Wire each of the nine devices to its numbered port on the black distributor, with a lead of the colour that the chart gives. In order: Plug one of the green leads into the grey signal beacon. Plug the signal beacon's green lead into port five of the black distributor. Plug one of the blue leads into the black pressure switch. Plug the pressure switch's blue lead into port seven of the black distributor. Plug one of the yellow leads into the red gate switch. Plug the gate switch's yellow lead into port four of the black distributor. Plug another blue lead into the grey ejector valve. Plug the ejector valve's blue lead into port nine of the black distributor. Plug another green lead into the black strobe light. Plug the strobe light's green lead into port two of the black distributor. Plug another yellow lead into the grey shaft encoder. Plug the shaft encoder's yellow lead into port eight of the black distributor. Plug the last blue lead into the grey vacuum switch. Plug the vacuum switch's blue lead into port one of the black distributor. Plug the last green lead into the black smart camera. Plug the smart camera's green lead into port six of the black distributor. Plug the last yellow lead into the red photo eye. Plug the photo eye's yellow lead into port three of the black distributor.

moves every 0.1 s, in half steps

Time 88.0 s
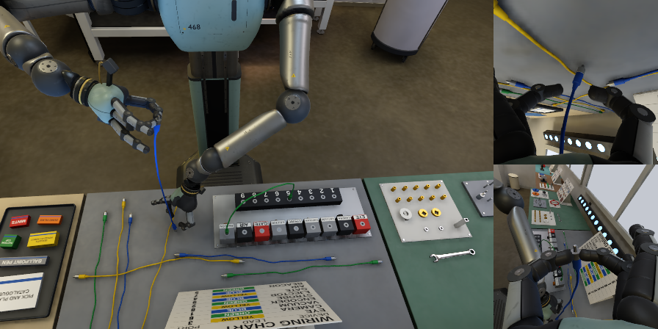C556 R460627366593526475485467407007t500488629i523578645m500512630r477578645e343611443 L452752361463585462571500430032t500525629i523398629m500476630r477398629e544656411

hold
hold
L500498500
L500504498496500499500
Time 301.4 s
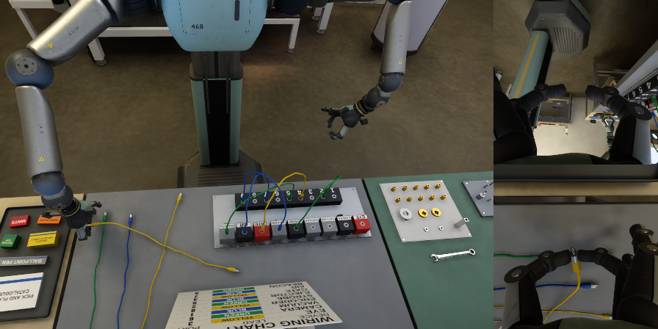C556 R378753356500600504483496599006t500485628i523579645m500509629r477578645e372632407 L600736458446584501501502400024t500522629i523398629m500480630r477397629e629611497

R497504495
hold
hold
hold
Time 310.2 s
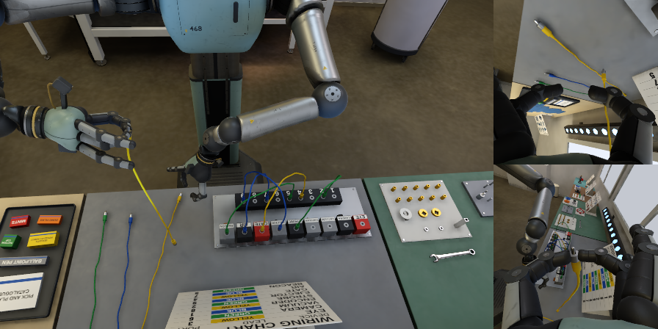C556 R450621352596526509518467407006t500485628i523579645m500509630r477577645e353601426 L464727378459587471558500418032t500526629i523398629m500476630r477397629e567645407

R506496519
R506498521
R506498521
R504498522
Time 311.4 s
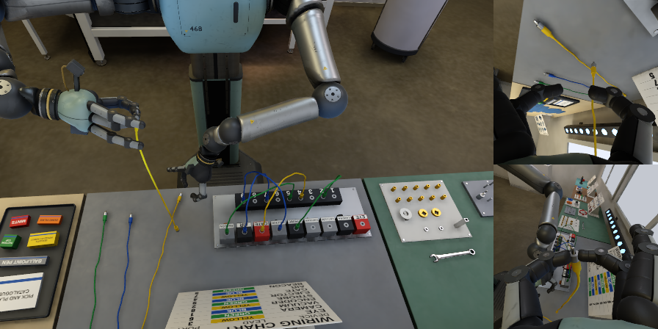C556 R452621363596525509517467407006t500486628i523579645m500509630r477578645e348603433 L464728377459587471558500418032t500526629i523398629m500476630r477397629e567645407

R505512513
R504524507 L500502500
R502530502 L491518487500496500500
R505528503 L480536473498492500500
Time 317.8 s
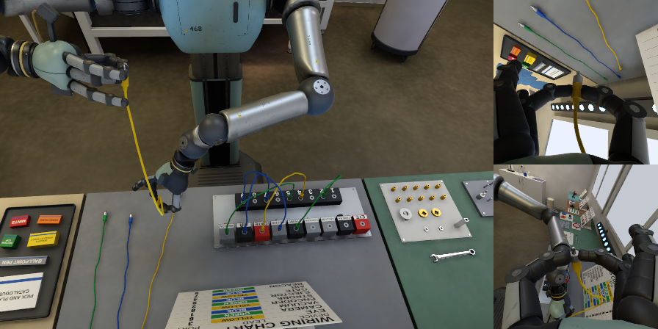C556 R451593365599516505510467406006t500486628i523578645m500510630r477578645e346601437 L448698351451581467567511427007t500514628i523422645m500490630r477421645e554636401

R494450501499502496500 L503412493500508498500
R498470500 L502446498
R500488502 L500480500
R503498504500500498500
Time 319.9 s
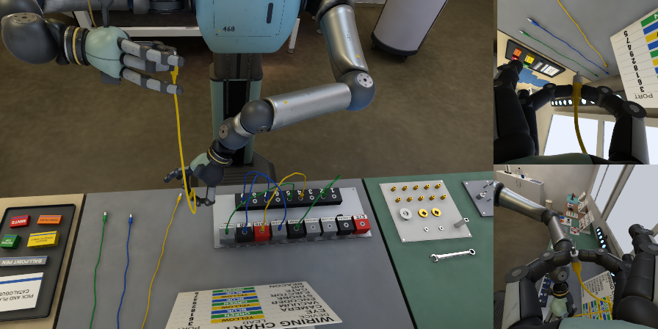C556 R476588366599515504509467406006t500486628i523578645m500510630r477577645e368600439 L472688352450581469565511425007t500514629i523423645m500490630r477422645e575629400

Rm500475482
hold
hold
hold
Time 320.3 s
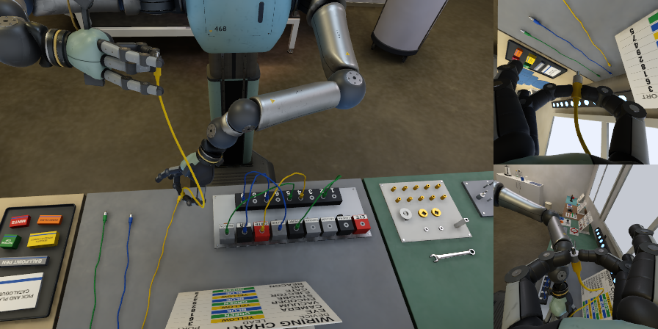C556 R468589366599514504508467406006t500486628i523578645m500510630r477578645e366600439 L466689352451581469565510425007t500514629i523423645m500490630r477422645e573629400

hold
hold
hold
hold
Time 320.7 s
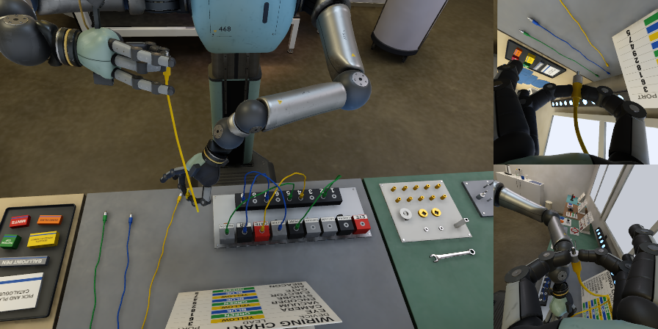C556 R471588366599514504509467406006t500486628i523578645m500510630r477577645e367600439 L469688352451581469565511425007t500514629i523423645m500490630r477422645e574629400

R501498504
hold
hold
hold
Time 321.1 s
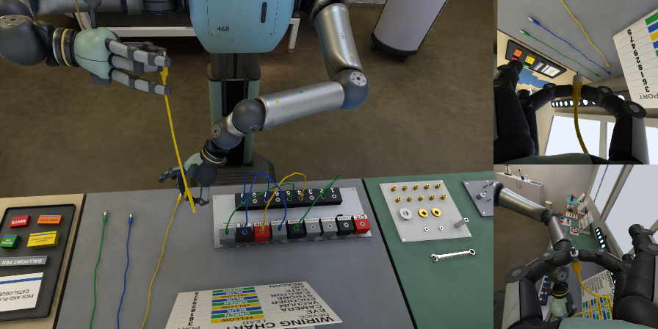C556 R471588366599514504509467406006t500486628i523578645m500510630r477577645e367600438 L469688352451581468565510425007t500514629i523423645m500490630r477422645e574629400

hold
hold
R531496502 L546496497500506500500
R566494501 L592492492500510498500
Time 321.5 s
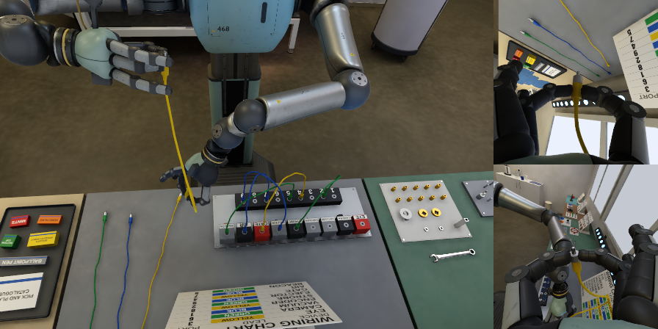C556 R473588366599514504508466406006t500486628i523578645m500510630r477578645e368600437 L471688352451581469564510424007t500514629i523423645m500490630r477422645e577629401

R586494501 L618490488498512498500
R586494501 L616492489498514500500
R578494501 L608492490500514500500
R569494500e527486460 L600492492500512498500t500485491m500527477
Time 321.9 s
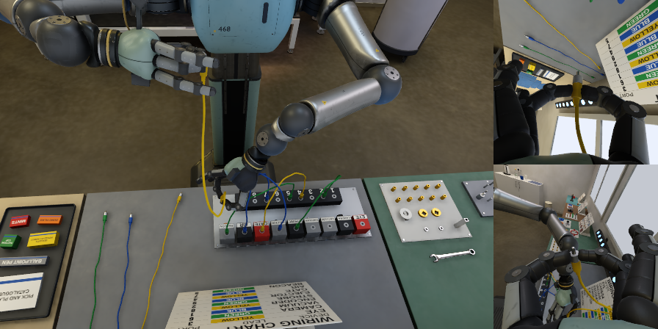C556 R491587366599515504509467406006t500486628i523578645m500510630r477577645e373598428 L496687349448581473557509418007t500514629i523423645m500490630r477422645e597628406

R570492502e532484457 L602490492500512498500
R572494502e536482456 L604492491500514498500
R576494501 L608492488500514498500
R578494501 L608492490500512498500
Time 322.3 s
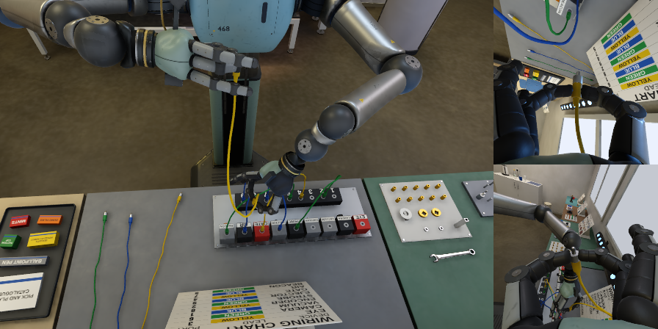C556 R506586365599515504509466406006t500486628i523578645m500510630r477577645e380594419 L518685346447582478548508413007t500514629i523423645m500490630r477422645e611625413

R578494501 L608492490498512498500
R576494501500500498500 L606492491498512498500
R574494501 L606492491500512498500e533474524
R572494502 L604492489500512498500
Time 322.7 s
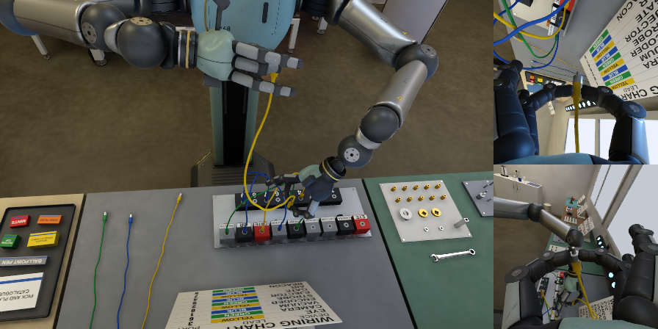C556 R523585365599514504509466406006t500486628i523578645m500510630r477577645e390592410 L542684344446582482540506409007t500514629i523423645m500490630r477422645e621621420

R573494499 L604492489500514498500
R573494499 L604492491500514498500
R574494501 L604492491500512498500
R574494501 L606492491500512498500
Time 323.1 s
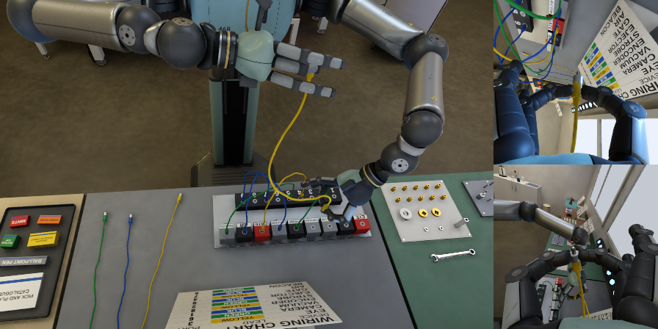C556 R539585364599514504509466406006t500486628i523578645m500510630r477577645e402590402 L565683342445583487531506405007t500514629i523423645m500490630r477422645e624616423

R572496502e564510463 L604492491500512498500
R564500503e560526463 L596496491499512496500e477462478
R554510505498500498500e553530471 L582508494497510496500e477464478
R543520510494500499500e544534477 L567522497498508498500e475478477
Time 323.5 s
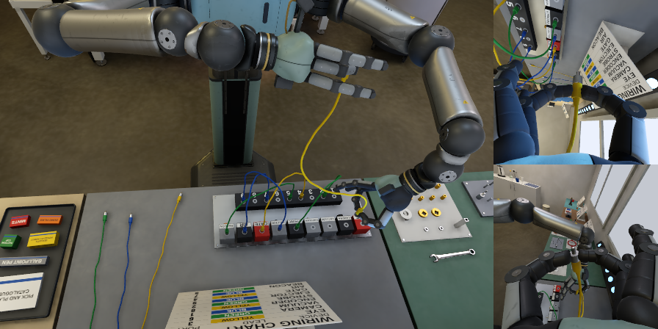C556 R554585364599514505509466407006t500486628i523578645m500510630r477577645e414594395 L587683339445583491523504403007t500514629i523423645m500490630r477422645e622609421

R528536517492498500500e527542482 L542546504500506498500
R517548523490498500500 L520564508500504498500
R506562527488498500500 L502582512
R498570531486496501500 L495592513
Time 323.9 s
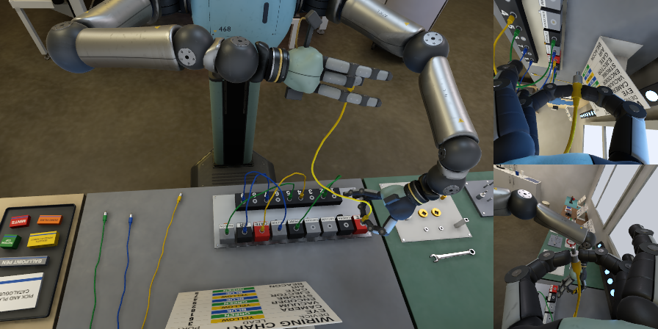C556 R559596368599515505511459410006t500486628i523578645m500510630r477577645e417601392 L593696340445583493519505402007t500514629i523423645m500490630r477422645e620613418

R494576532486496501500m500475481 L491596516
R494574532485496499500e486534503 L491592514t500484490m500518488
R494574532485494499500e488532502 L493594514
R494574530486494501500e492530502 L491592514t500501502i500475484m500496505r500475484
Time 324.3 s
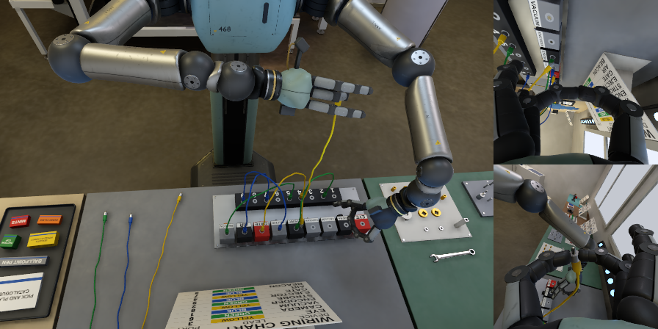C556 R559613375599515507514449415006t500486628i523578645m500510630r477577645e414609393 L592718343445583493519505402000t500509627i523423645m500498627r477422645e617625418

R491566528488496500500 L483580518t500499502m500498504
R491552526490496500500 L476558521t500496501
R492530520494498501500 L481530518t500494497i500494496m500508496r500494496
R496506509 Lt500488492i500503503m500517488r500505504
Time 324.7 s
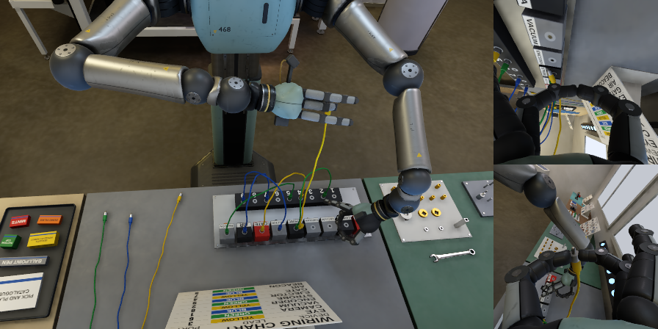C556 R557624379598516508516443419006t500486628i523578645m500510630r477577645e412614394 L588731346445583493519505402000t500509630i523399630m500495630r477398630e616633419

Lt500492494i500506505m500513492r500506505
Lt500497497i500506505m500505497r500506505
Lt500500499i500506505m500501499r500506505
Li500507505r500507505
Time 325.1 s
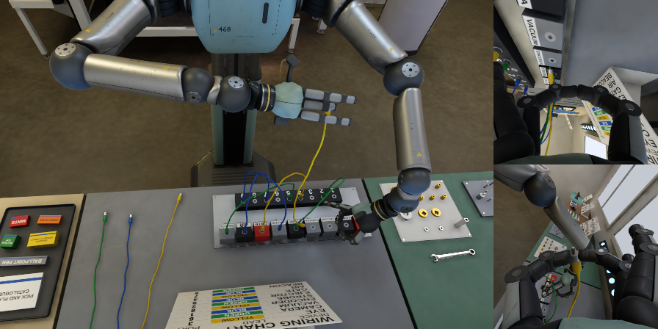C556 R557624379598516508516443419006t500486628i523578645m500510630r477577645e412614394 L588731346445583493519504402000t500510629i523405635m500496630r477405635e616633419

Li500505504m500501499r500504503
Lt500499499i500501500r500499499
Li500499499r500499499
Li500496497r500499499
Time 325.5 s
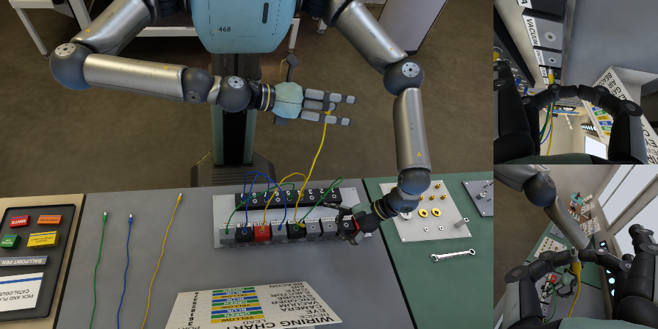C556 R557624380598516508516443419006t500486628i523578645m500510630r477577645e412614394 L588731346445583493519504402000t500510629i523410639m500496630r477408638e616633419

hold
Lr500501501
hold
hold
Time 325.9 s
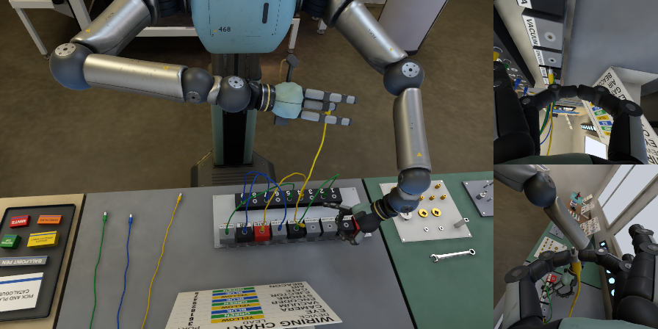C556 R557624379598516508516443419006t500486628i523578645m500510630r477577645e412614394 L588731346445583493519504402000t500510629i523405636m500496630r477408638e616633419

Lr500499499
Lr500498498
R510492490505502503500 Lt500501499i500499499m500499500r500496497
R529482470514502507500 Lt500508501i500496497m500490501r500493495
R542474457520502508500 Lt500515501i500494494m500481501r500491493
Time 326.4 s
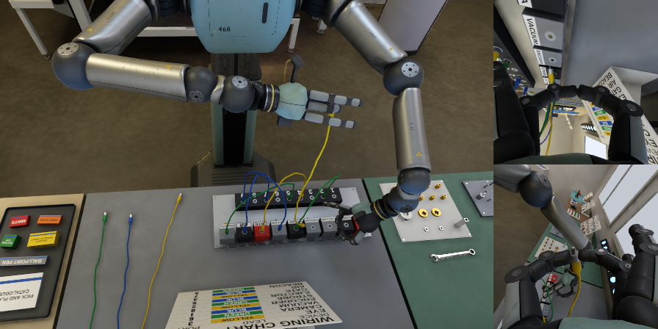C556 R560623376598519508517448417006t500486628i523578645m500510630r477577645e416612392 L588731346445584493519504402000t500512629i523405636m500494630r477405635e616633419

R546472454522504510500 Lt500516501i500492493m500481501r500493494
R542472455522504510500 Lt500511500
R538470458520504510500 Lr500497497
R527472470514504507500e549470492 Lt500502499m500498500r500496496
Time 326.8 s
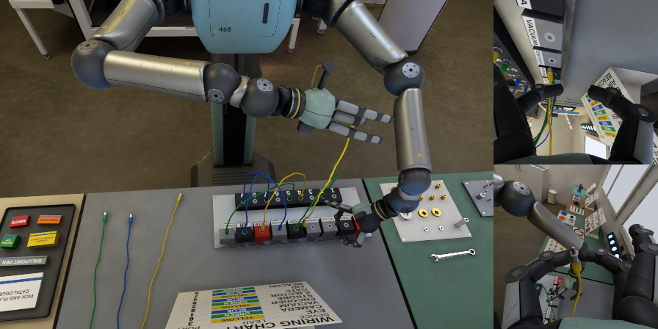C556 R570617366596525510518464409006t500486628i523578645m500510630r477577645e429607389 L588731346445583493519504402032t500525629i523400631m500476631r477401632e616633419

R513466485507502503500e528472496 Lr500496496
R501468496502502502500 Lm500501500r500497497
R496468503
R501474504
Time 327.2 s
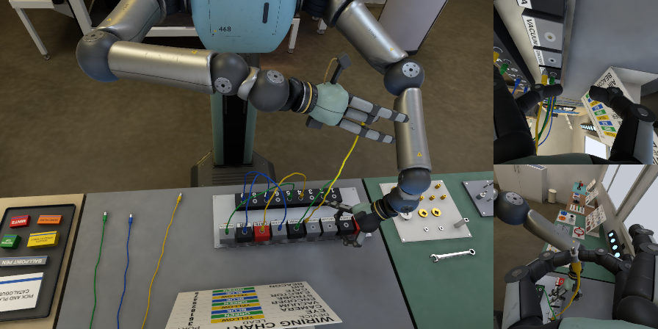C556 R572611363596526509518467407006t500486628i523578645m500510630r477577645e432602388 L588731346445583493519504402033t500526629i523399631m500476631r477401632e616632419

R505486503 Lr500497498
R507496503 Lt500499500
R506498501 Lr500496496
R507498503 Lr500498498
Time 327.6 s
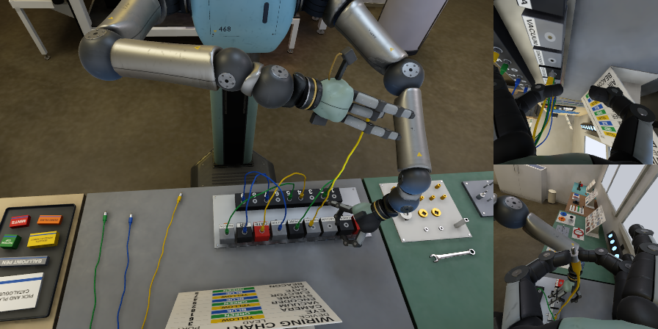C556 R574609363596526509518467407006t500486628i523578645m500510630r477577645e434601388 L588731346445583493519504402032t500526629i523399631m500476631r477399630e616632419

R507498505t500515491m500475480
R507498505
R507498503
R507498503
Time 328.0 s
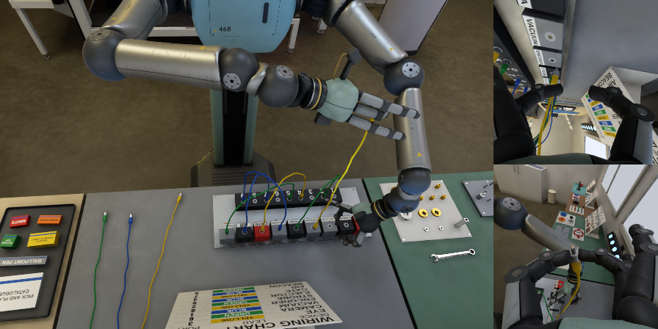C556 R576609364596526509518467407006t500486628i523578645m500509630r477577645e436601388 L588731346445583493519504402032t500526629i523399631m500476631r477397629e616632419

R507498503
R507498503
R505498503
R505498505
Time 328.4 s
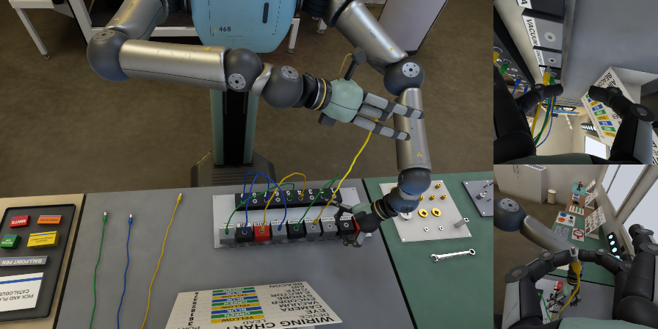C556 R579609363596526509518467407006t500486628i523578645m500509630r477577645e438601388 L588731346445583493519504402032t500526629i523399631m500476631r477397629e616632419

R507498505
R505504503
R500514502
R496520503 L494502509500504500500
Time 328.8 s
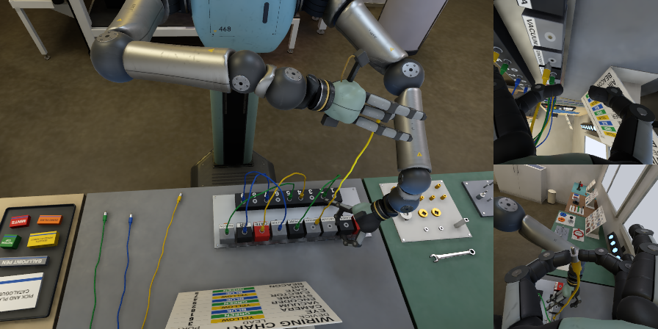C556 R580611364596526509518467407006t500486628i523578645m500509630r477577645e440602387 L588731346445583493519504402032t500526629i523399631m500476631r477397629e616632419

R496520503 L488510521498508498500
R502514502 L486516529497510496500
R513504505 L486516531497512496500
R520496506e524494499 L486516531498514498500
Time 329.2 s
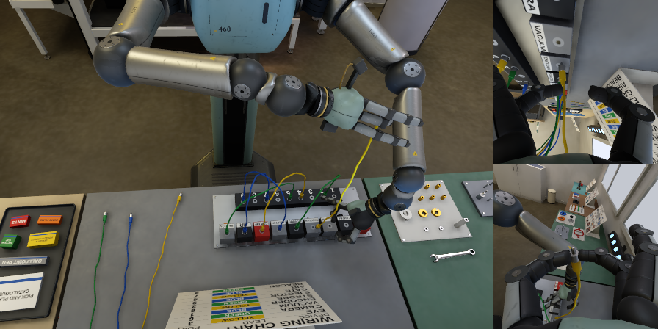C556 R581614364596526509518467407006t500486628i523578645m500510630r477577645e441604387 L586734351446584496512503401032t500526629i523399631m500476631r477397629e618633421

R521494504e522490500 L486516531498512498500
R513496504 L484516530496512499500
L484516530496512499500
L488510523498510498500
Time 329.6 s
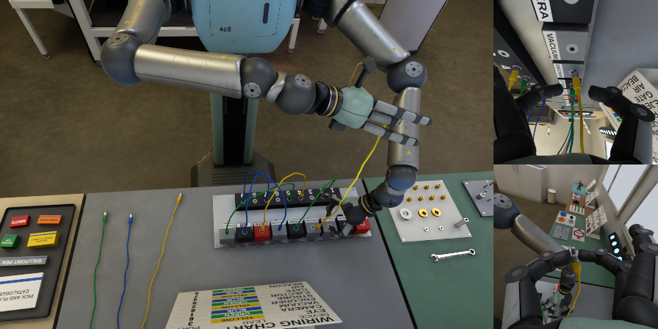C556 R585614364596526509518467407006t500486628i523578645m500509630r477577645e444603387 L583739357447585499503500400032t500526629i523399631m500476631r477397629e620635423

hold
R496498503 L496498503
hold
hold
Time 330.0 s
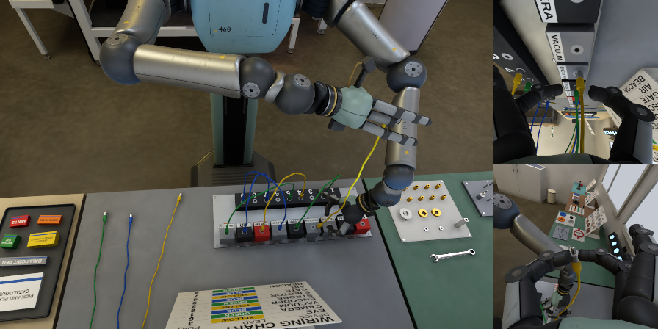C556 R585614364596526509518467407006t500486628i523578645m500509630r477577645e444603387 L582739358447585499500500400032t500526629i523399631m500476631r477397629e620635424

hold
hold
R492496502 L495496503
hold
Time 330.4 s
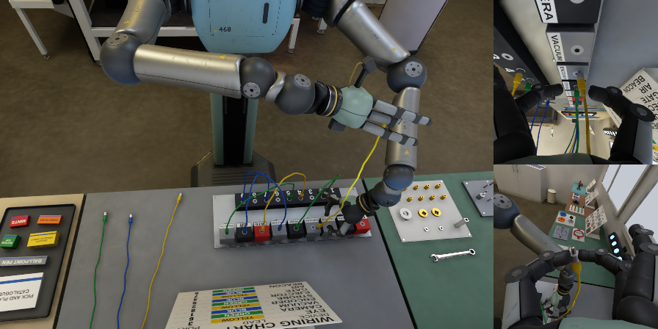C556 R585614364596526509518467407006t500486628i523578645m500509630r477577645e444603387 L582739358447585499501500400032t500526629i523399631m500476631r477397629e620635424

hold
L496498501
hold
hold
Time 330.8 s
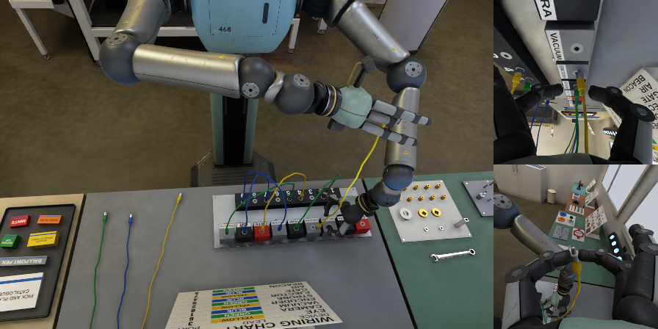C556 R584614364596526509518467407006t500486628i523578645m500509630r477577645e443603387 L582739358447585499501500400032t500526629i523399631m500476631r477397629e620635423

L487508496504494501500
L476518491509490502500
L469522490509488502500
L471520496506490501500
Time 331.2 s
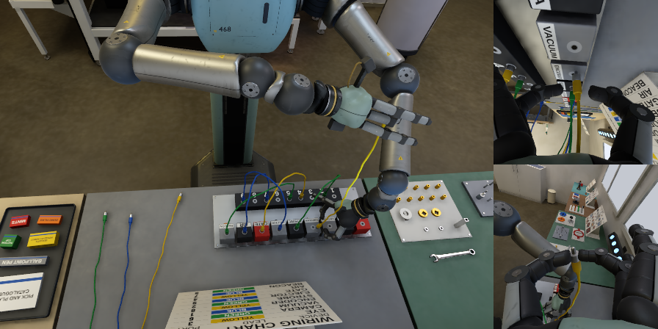C556 R584614364596526509518467407006t500486628i523578645m500509630r477577645e443603387 L578743356446584500507505400032t500526629i523399631m500476631r477397629e615638420

L480510500504494501500
hold
L499498504
Lt500499500m500502500
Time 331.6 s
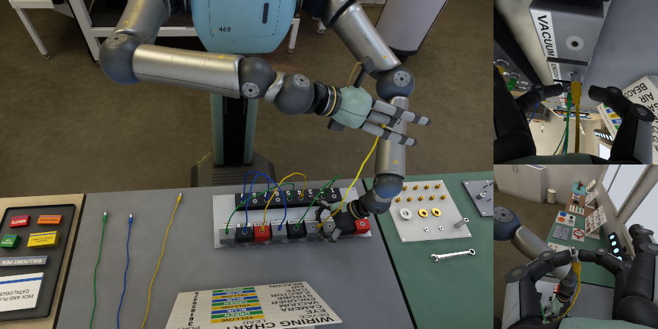C556 R584614364596526509518467407006t500486628i523578645m500509630r477577645e443603387 L576744356445584501509507401032t500526629i523399631m500476631r477397629e613639420

Lt500496500m500505500
Lt500495500m500505500
Lm500505500
Lt500497500m500505500
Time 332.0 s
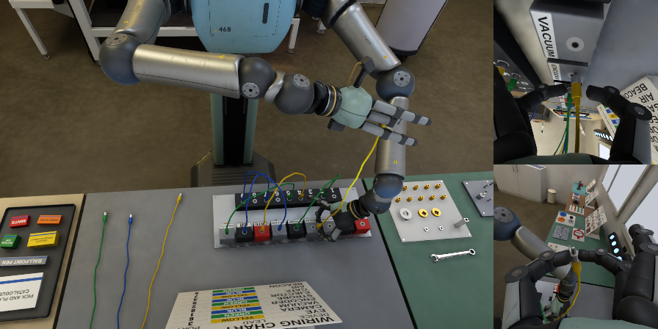C556 R584614364596526509518467407006t500486628i523578645m500510630r477577645e443603387 L576745356445584501509507401024t500522629i523399631m500481631r477397629e613640420

Lt500497500m500505500
Lt500497500m500505500
Lt500497500m500505500
Lt500496500m500505500
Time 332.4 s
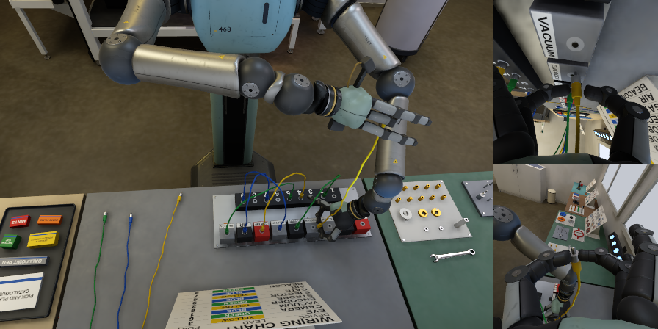C556 R584614364596526509518467407006t500486628i523578645m500510630r477577645e443603387 L576745356445584501509507401015t500519629i523399630m500486631r477397629e614640420

Lt500496500m500505500
Lt500496500m500505500
Lt500498499i500499499m500504498
Lt500492494i500501501m500514490r500504504
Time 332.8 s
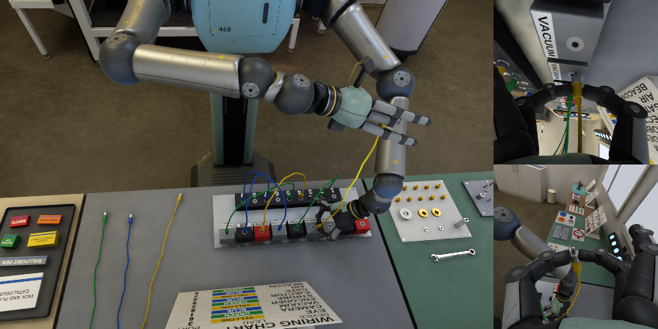C556 R584614364596526509518467407006t500486628i523578645m500509630r477577645e443603387 L576744356445584501509507401010t500517630i523399630m500489632r477397629e614639420

Lt500486490i500504503m500523482r500506505
Lt500484489i500507505m500525480r500506505
Lt500484491i500507506m500526480r500506505
Li500506505r500506505
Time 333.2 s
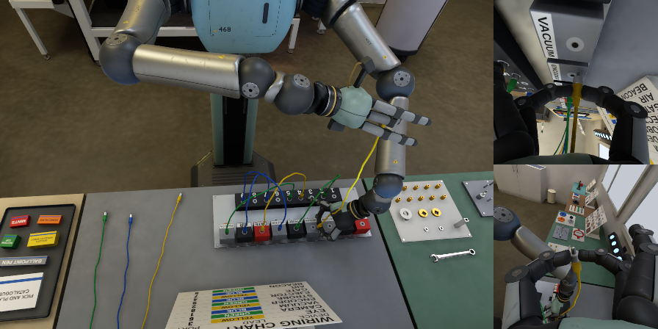C556 R584614364596526509518467407006t500486628i523578645m500510630r477577645e443603387 L576745356445584501509507401007t500515628i523405635m500490630r477403634e613640420

Li500507504r500507505
Lt500484490i500507504m500527479
R495500505
R475512519491498496500 L496486503498498498500i500507504r500505503
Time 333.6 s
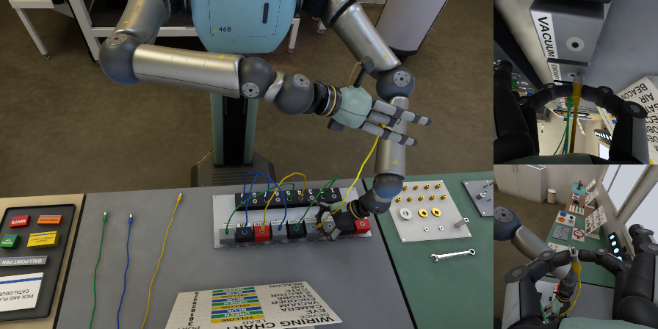C556 R584614364596526509518467407006t500486628i523578645m500510630r477577645e443603387 L576745356445584501509507401007t500515628i523413640m500490631r477410639e614640420

R454528536482496493500 L493474506497496496500i500507504r500506503
R442536544480496492500 L482474512496490493500
R442534544478494492500 L473480516496484489500i500505502m500527478r500505503
R442536544478494492500 L480486512496488493500r500505503
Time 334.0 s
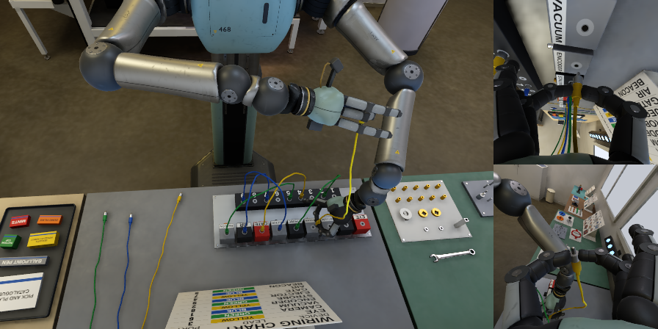C556 R574621372597522508518453414006t500486628i523578645m500509630r477577645e430609388 L573740357450586495517503401007t500515628i523419644m500490631r477416642e621637425

R446536544478494492500e442526514 L493492506i500503501r500505502
R443540542478494492500e438526519 Lr500502501
R445536540480494492500t500514492m500474479e443524520 L498498500500500500500
R465522528487496495500 Lr500502500
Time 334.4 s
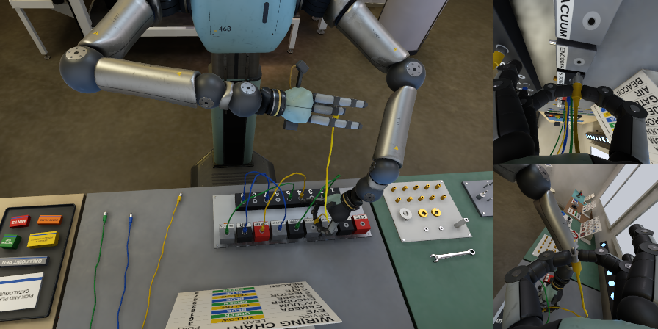C556 R562629381598518509518439423006t500486628i523578645m500509630r477577645e416615392 L572740357451587493519503402007t500515628i523422645m500490631r477420644e622637426

R486506513
hold
hold
hold
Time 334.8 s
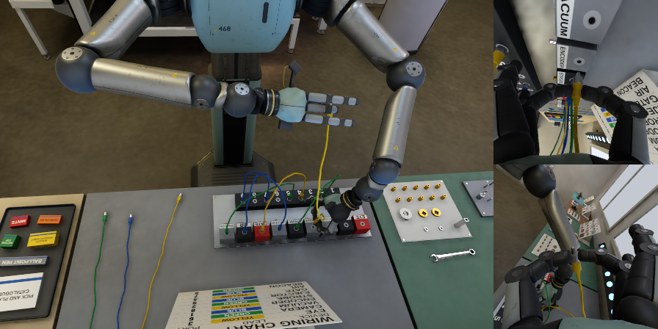C556 R561630382598517509518437425006t500486628i523578645m500509630r477577645e415615393 L572740357451587493519503402007t500515628i523422645m500490631r477423645e622637426

hold
hold
hold
hold
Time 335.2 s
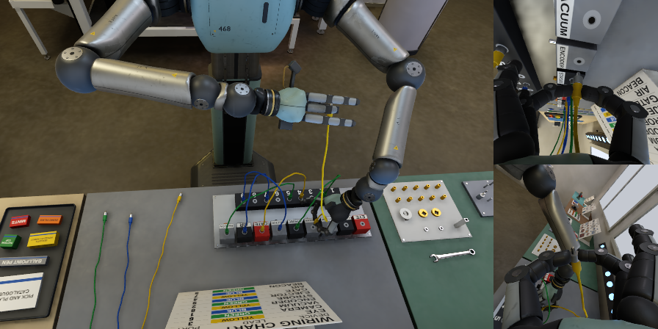C556 R561630382598517510518437425006t500486628i523578645m500509630r477577645e415615393 L572740357451587493519503402007t500515628i523422645m500490631r477423645e622637426

L498500502
L498508502502498500500
L498518502
L498518502502498500500
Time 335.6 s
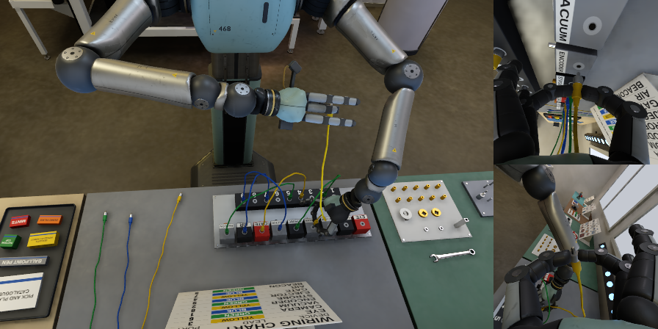C556 R561630382598517510518437425006t500486628i523578645m500509630r477577645e415615393 L572743357451587494520504402007t500515628i523422645m500490631r477423645e621638426

L496514503t500485491m500527477
L498510502
L498510502
L498510502
